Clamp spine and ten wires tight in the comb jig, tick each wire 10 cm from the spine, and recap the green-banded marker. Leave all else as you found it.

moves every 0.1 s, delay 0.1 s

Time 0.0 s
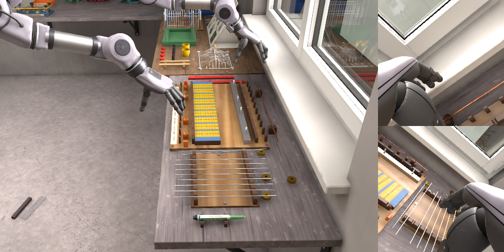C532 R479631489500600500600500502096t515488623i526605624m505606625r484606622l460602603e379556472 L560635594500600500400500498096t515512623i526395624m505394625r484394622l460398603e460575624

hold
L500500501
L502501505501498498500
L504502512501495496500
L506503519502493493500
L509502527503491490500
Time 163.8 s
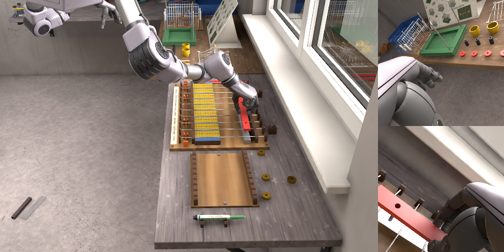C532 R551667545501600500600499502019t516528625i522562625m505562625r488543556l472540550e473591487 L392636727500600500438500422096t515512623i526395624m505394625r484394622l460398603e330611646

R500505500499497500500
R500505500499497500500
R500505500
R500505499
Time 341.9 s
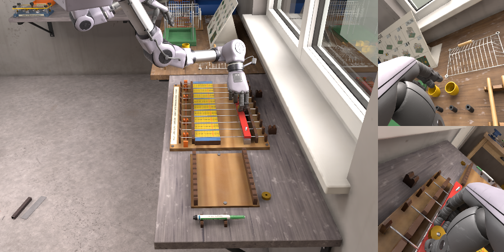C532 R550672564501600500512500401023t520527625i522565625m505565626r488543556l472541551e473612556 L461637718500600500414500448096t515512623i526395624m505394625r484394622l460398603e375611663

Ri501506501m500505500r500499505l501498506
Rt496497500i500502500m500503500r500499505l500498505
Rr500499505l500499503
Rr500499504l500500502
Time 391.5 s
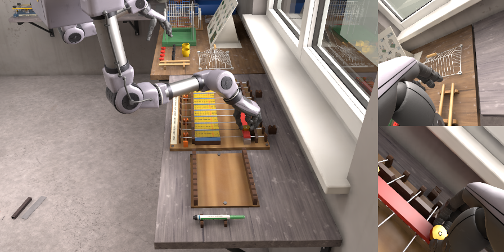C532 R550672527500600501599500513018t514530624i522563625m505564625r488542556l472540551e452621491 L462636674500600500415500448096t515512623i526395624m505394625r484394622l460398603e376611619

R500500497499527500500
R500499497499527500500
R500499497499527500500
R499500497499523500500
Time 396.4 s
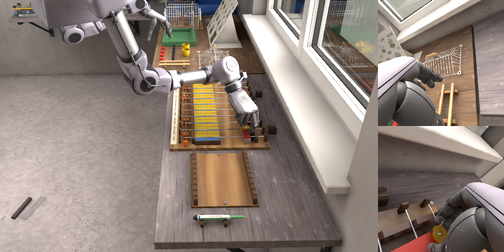C532 R551672527501600500560499420033t515523624i523570625m505572626r488542558l472540553e462616511 L462637674500600500415500448096t515512623i526395624m505394625r484394622l460398603e376611619

R500496500m500499500r500499505l500498505
R500491500i500499500
R500489500m500499500r500499504
R500489500r500499502l500500501
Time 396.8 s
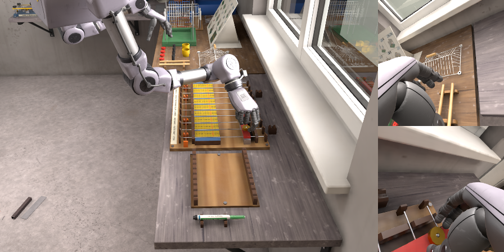C532 R551670527501600500560499420034t515522624i523571625m505572626r489541564l473537559e462616511 L462637674500600500415500448096t515512623i526395624m505394625r484394622l460398603e376611619

R500492500
hold
hold
R500500500
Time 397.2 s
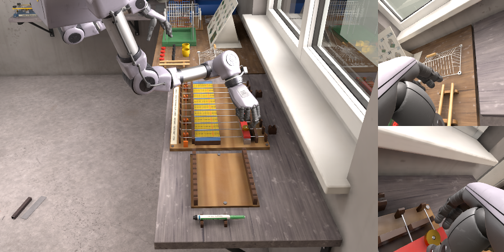C532 R551667527501600500560499420034t515522624i523571625m505571626r489540566l473537559e462616511 L462637674500600500415500448096t515512623i526395624m505394625r484394622l460398603e376611619

B500504494
B501515479
B502528462
B503537450
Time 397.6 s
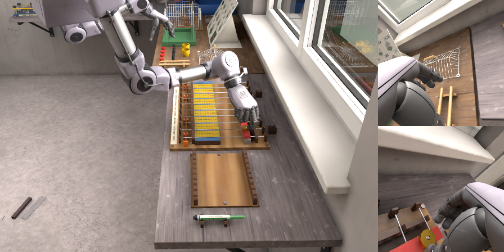C532 R549667524501600500557499418034t515522624i523571625m505571626r489540566l473537559e460616512 L466637674500600500413500451096t515512623i526395624m505394625r484394622l460398603e377611622

B504539448
B503531459
B501519475
hold
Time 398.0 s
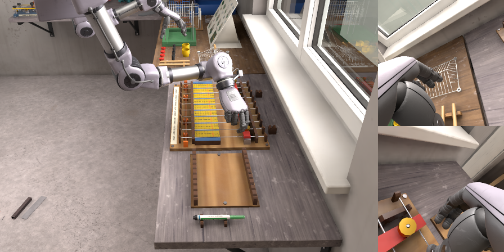C532 R541667520502600501545500411034t515522624i523571625m505571626r489540566l473537559e451616519 L479636680500600500407500464096t515512623i526395624m505394625r484394622l460398603e384611639

hold
hold
hold
R500500501
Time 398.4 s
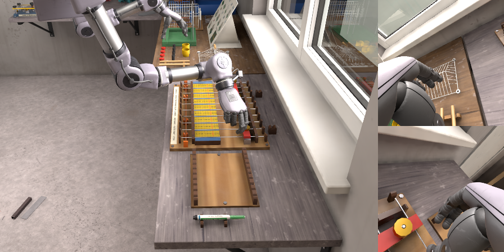C532 R541667519502600500545499411034t515522624i523571625m505571626r489540566l473537559e450616519 L479637679500600500407500464096t515512623i526395624m505394625r484394622l460398603e385611641

hold
hold
R497497490500502500500
R494495477500503500500
R490492461499505500500
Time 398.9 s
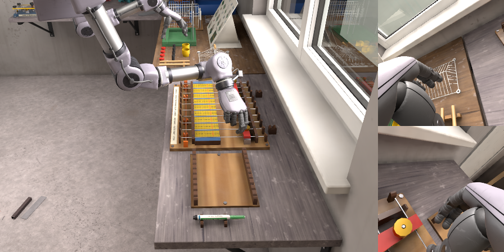C532 R541666518502600500544500410034t515522624i523571625m505571626r489540566l473537559e450616518 L479636679500600500407500464096t515512623i526395624m505394625r484394622l460398603e385611641

R488490450499508500500
R486490444499509500500
R485491442499509500500
R484493440499508500500
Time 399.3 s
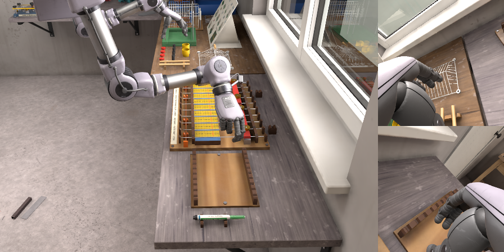C532 R536663497502600499535499406034t515522624i523571625m505571626r489540566l473537559e446619504 L479636679500600500407500464096t515512623i526395624m505394625r484394622l460398603e385611641

R484494441499508500500
R484496440500509501500
R484498440500509501500
R485500441500508500500
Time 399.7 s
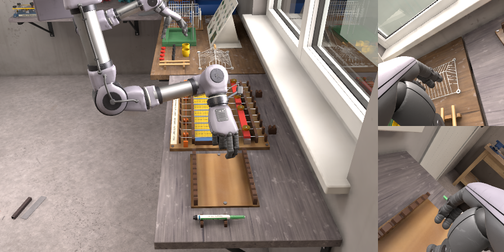C532 R529660471502600499522498403034t515522624i523571625m505571626r489540566l473537559e442618480 L479636679500600500407500464096t515512623i526395624m505394625r484394622l460398603e385611641

R483502440500508500500
R483503441500508501500
R483506441501508501500
R486512448501506501500
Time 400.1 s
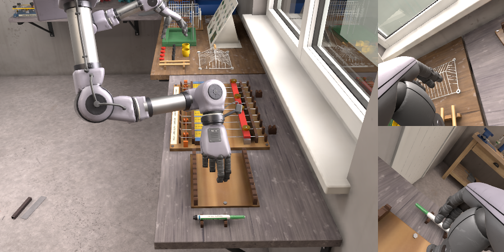C532 R522661445501600499510499401034t515522624i523571625m505571626r489540566l473537559e438609453 L479637679500600500407500464096t515512623i526395624m505394625r484394622l460398603e385611641

R487519457501505501500
R492523476
R497522492
R500513501
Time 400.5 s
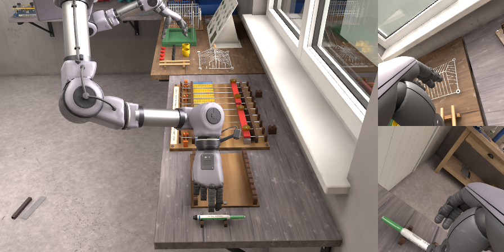C532 R517668427500600501503501400034t515523624i523571625m505571626r489540566l473537560e437599440 L479637679500600500407500464096t515512623i526395624m505394625r484394622l460398603e385611641

R501504502499501500500
R500500500
R500500500500500500500
hold
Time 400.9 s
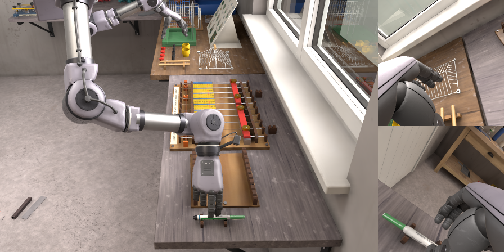C532 R517672427500600500502500400034t515523624i523571625m505571626r489540566l473537560e437602443 L479637679500600500407500464096t515512623i526395624m505394625r484394622l460398603e385611641

R500501500t500501500i500498500m500498500
R500507501t500504500i500496500m500496500
R500514501t500508499m500496499l500500499
R500517502t500500501i500499500m500498500l500501500
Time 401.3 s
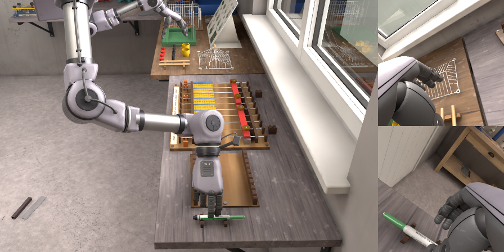C532 R517673427500600500502500400031t515524624i522569625m505569626r489540566l473537560e437603444 L479637679500600500407500464096t515512623i526395624m505394625r484394622l460398603e385611641

R500517501t500501500i500499500m500499500l500500501
R500515500t501507498i500495499m500495499r500500499l500500499
R500512500t500501500i500499500m500499500r500500501l500499500
R500506500m500501500
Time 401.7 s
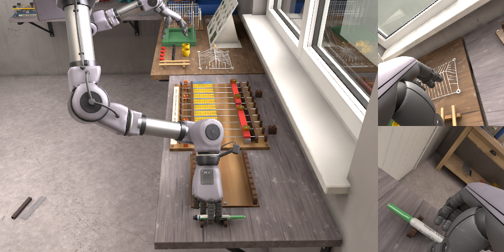C532 R517680427500600500502500400024t515528624i522567625m505566625r489540566l473538560e438606449 L479637679500600500407500464096t515512623i526395624m505394625r484394622l460398603e385611641

R500502500r500500501l500500501
hold
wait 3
R500499500
hold
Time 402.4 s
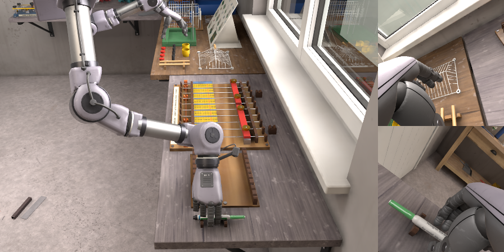C532 R517682427500600500502500400025t515527625i522567625m505567625r489540567l473537560e438607450 L479637679500600500407500464096t515512623i526395624m505394625r484394622l460398603e385611641

hold
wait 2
Lr501508501l500501501
Lr503538496l504520506
Lr505563470l511551498
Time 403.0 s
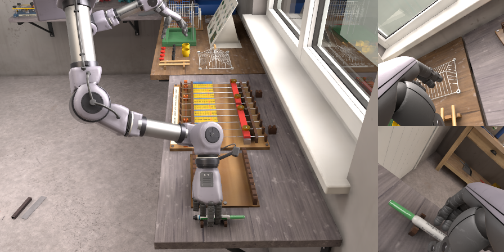C532 R517682427500600500502500400025t515527625i522567625m505567625r489540567l473537560e438607450 L479637679500600500407500464096t515512623i526395624m505394625r484399622l461399604e385611641

Lr504554450l512562471
Lr502529453l508542452
Lr500505472l503516462
Lr500500490l500501483
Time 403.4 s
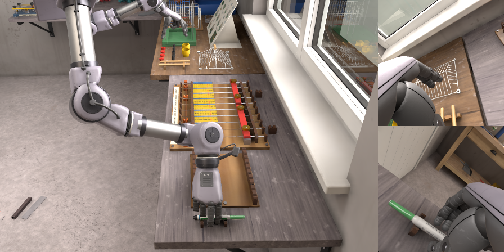C532 R517682427500600500502500400025t515527625i522567625m505567625r489540567l473537560e438607450 L479637679500600500407500464096t515512623i526395624m505394625r489461573l474464570e385611641

Lr500499495l500500495
Rt500505500i500497500m500497500 Lt500497501i500503501m500503500l500499496
Rt500506500i500495500m500495500 Lt500493501i499507501m500507500r500500499
Rt500506500m500495500 Lt500490501i499510501m500510500
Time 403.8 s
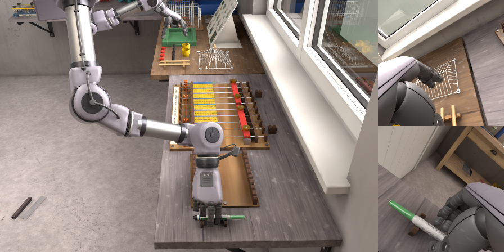C532 R517682427500600500502500400021t515529625i522565625m505566625r489540567l473537560e438607450 L479637679500600500407500464096t515511623i526396625m505395625r489460566l473463560e385611641

Rt500505500i500495500m500495500 Lt500489501i499510500m500511500
Rt500505500i500495500m500495500 Lt500490500i499509500m500511500
Rt500505500i500495500m500495500 Lt500490500i499510500m500511500
Rt500501500i500499500m500499500 Lt500489500i499511500m500511500
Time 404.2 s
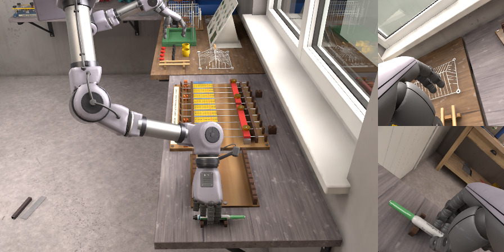C532 R517682427500600500502500400011t515534625i522560626m505560626r489540567l473537560e438607450 L479637679500600500407500464074t515498625i525409626m505409625r489460566l473463559e385611641

Rt501508497i500497498m500497498r500500499l500500499 Lt500489500i499510500m500511500
Rt502515494i499493497m500494496r500500497l500500497 Lt500489500i499510500m500511500
Rt502520493i499491497m500491496 Lt500490500i499510500m500511500
Rt502518493r500500497 Lt500491500i499511500m500511500
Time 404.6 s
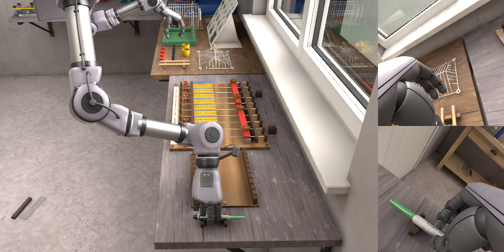C532 R517682427500600500502500400008t515536624i522560625m505559625r489540565l473537558e438607450 L479637679500600500407500464048t515485625i523422626m505423625r489460566l473463559e385611641

Ri499490497r500500497l500500498 Lt500490500i499506500m500510500
Rr500500497l500500498 Lt500491500i499506500m500505500
Rr500500497l500500498 Lt500496500i500505500m500504500
Rr500500497l500500498 Li500502500m500501500
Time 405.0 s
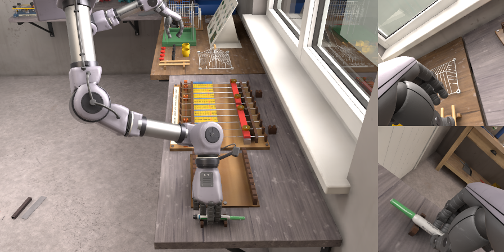C532 R517682427500600500502500400008t515537624i522560625m505559625r489540561l473537555e438607450 L479637679500600500407500464027t515474625i522431626m505433625r489460566l473463559e385611641

Lt500496499i500504499m500504499r500500499
R500494500r500501497l500501498 L502499498501501499500t500498500i500501500m500501500r500499500
R500483500 L505498495502503498500i500501500r500500501
R501469501 L510497490503505497500r500500501
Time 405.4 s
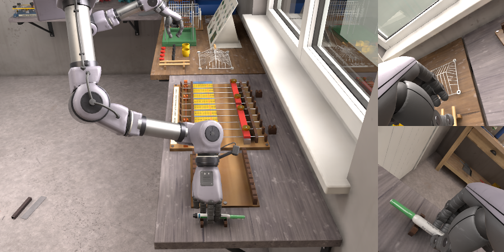C532 R517680428500600500502500400008t515537624i522560625m505559625r488541558l473538553e438607450 L480636679501600501406501465021t515471624i522435625m505436625r489460566l473463559e385611641

R502457504501499499500r500501499l500501498 L515495486504508495500m500499500
R505456517504496499500 L519494482505510493500
R509467536509493498500 L521493479506512493500
R513477552512491497500 L523492478507513492500
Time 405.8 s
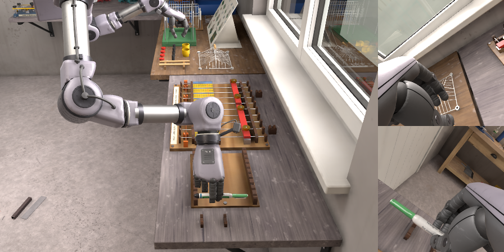C532 R518663433502600504506504400008t515537624i522560625m505559625r488542556l472539551e436599439 L487634672509599507403511478022t515472625i522435626m505435625r489460567l473463559e388614635

R515484558514490496500 L525491478507514491500
R516488559514489496500 L525492477507514491500
R516489559514489496500 L524492476507514491500
R517490559514489496500 L524492477507514491500
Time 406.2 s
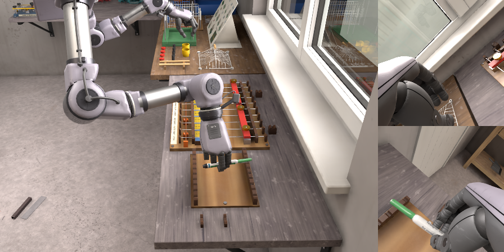C532 R525656458505597524522522405008t515537624i522560625m505559625r488542556l472539551e437602444 L498630663524596515403524500022t515472625i522435626m505435625r489460567l473463559e395617625

R516490559514489496500 L524492478507514491500
R516490559515489495500 L525492478507513491500
R516490558514489495500t501516494i499490496r500501499l500501500 L524492477507513491500
R516490557514489496500 L524493477507514492500
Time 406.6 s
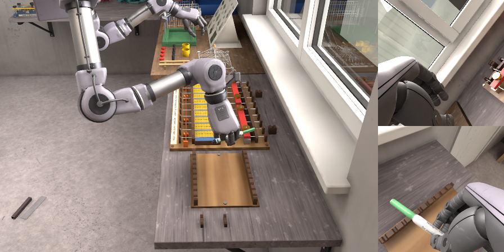C532 R531651485506590544538539416008t515537624i522560625m505559625r488542556l472539551e440611458 L510626653539590519409535523022t515472625i522435626m505435625r489460567l473463559e402619616

R517490559514490496500 L524493478507514492500
R517490558514490495500 L524492478507514491500
R516490559514489495500 L524492478507514491500
R516490558514489496500 L524493478506514491500
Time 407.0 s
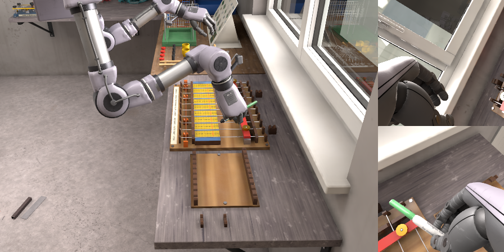C532 R538647511502578562553551433008t515536624i522559625m505559625r488543555l472540551e445617476 L521623644554582519421542545022t515472625i522435626m505435625r489460567l473463559e409618611

R517490559514489496500 L525492478507514491500
R517490558514490496500 L524492478507513492500
R517491558514490495500 L524493478507514492500
R517491558514490495500 L524493478507514491500
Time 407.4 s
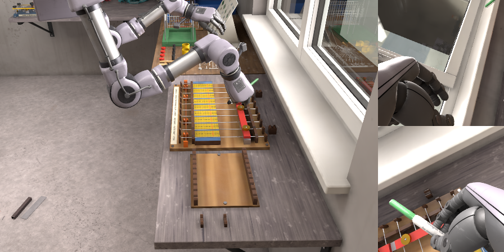C532 R545642537495564577566560454008t515536624i522559625m505559625r488543555l472540551e451618494 L532619634567572515438545564022t515472625i522435626m505435625r489460567l473463559e417616608

R517490559514489495500 L525492479507514491500
R518490560514489496500 L525492478507514491500
R518491559514490496500 L525492479507514491500
R517491559513490495500 L524492479507514492500
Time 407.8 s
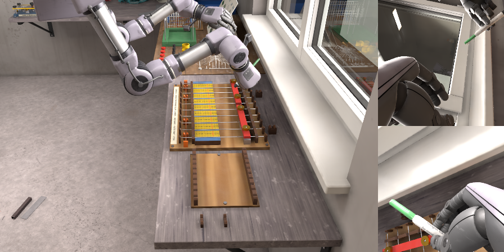C532 R552637564485547587576562479008t515536624i522559625m505559625r488543555l472540551e459615509 L543616624579561507459544580022t515472625i522435626m505435625r489460567l473463559e426613607

R517491559513490495500 L524493479506514492500
R518491558513490496500 L523493481506513492500
R517492555513490496500 L520494484505511493500
R514493547511492497500 L515495487504508495500
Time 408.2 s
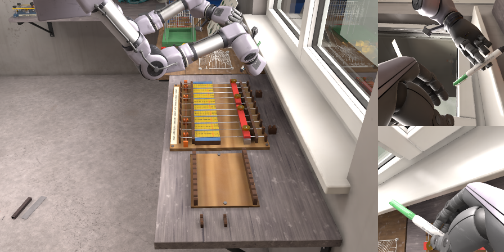C532 R559632590474531591581559504008t515536624i522559625m505559625r488543555l472540551e469607521 L554612615586551496481539590022t515472625i522435626m505435625r489460567l473463559e436607608

R511495534508495498500 L511497491503506497500
R506498519505497498500 L506499494502504498500
R502501507
hold
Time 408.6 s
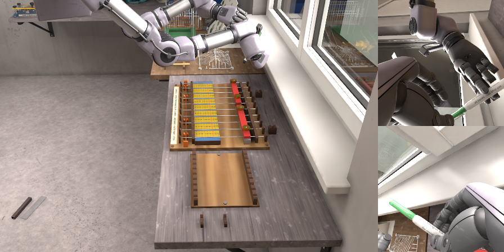C532 R562629603467522592582555516008t515536624i522559625m505559625r488543555l472540551e479599528 L558611611588547492490536593022t515472625i522435626m505435625r489460567l473463559e441603609

R500501499
hold
Rt503517494m500491496 B500502504
L500500500 B498509514
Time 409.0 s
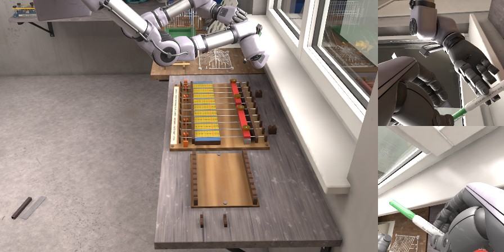C532 R562630603467522592582555516008t515536624i522559625m505559625r488543555l472540551e479599528 L558611612588547492489536593022t515472625i522435626m505435625r489460567l473463559e441603609

B495519528
B493529542
B491537554
B489542562
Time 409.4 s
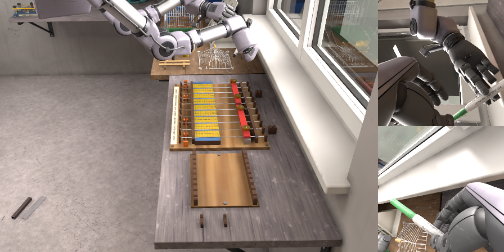C532 R550630626458522588580555524008t515536624i522559625m505559625r488543555l472540551e476599540 L545611634588548500480536591022t515472625i522435626m505435625r489460567l473463559e432603618

B487546569
B486548572
B487548571
B487546569
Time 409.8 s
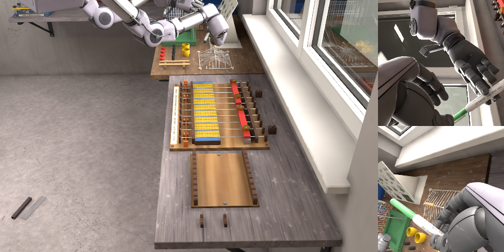C532 R517630672441522578573555540008t515536624i522559625m505559625r488543555l472540551e463599571 L510611679586548519462536585022t515472625i522435626m505435625r489460567l473463559e404603639

B488541563
B490535553
B493527541
B496518527
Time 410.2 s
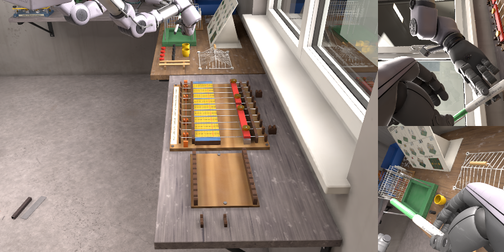C532 R481630705428522566565555553008t515536624i522559625m505559625r488543555l472540551e445599598 L473611711581548533447536577022t515472625i522435626m505435625r489460567l473463559e374603653

B498509513
hold
hold
hold
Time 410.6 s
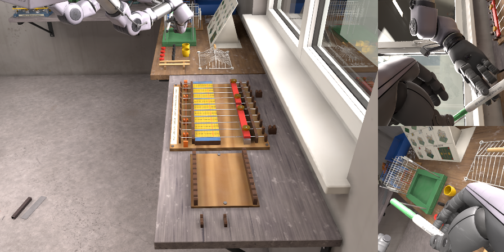C532 R473630710426522563563555555008t515536624i522559625m505559625r488543555l472540551e439599604 L466611716580548536445536575022t515472625i522435626m505435625r489460567l473463559e365603656

hold
hold
hold
L506504504498500501500
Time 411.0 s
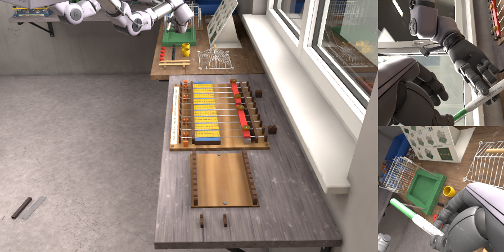C532 R474630710426522563563555555008t515536624i522559625m505559625r488543555l472540551e439599604 L466611716580548536445536575022t515472625i522435626m505435625r489460567l473463559e366603655

L513507509496500501500
L517508512496499501500
L516509511496499501500
L513509507
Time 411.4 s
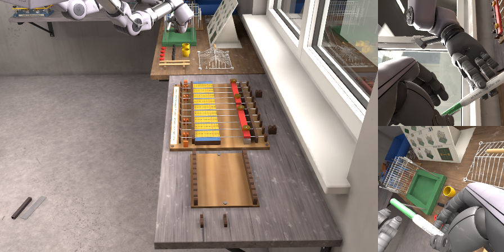C532 R474630710426522563563555555008t515536624i522559625m505559625r488543555l472540551e439599604 L471614719579550535443539573022t515472625i522435626m505435625r489460567l473463559e369599660

Rt501516494m500492496 L509507505
L505504502
hold
hold
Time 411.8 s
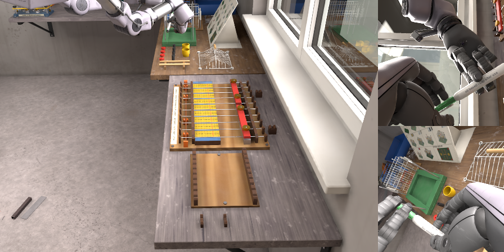C532 R474630710426522563563555555008t515536624i521559625m505558625r488543555l472540551e439599604 L475616721579551534443540572022t515472625i522435626m505435625r489460567l473463559e372595663

hold
Rt503524490i499487495m500488494 Lt500496500i500504500m500503500
Rt503527488i499486494m500487493 Lt500494500i499506500m500505500
Ri499485494 Lt500494500i499506500m500505500
Lt500494500i499506500m500505500
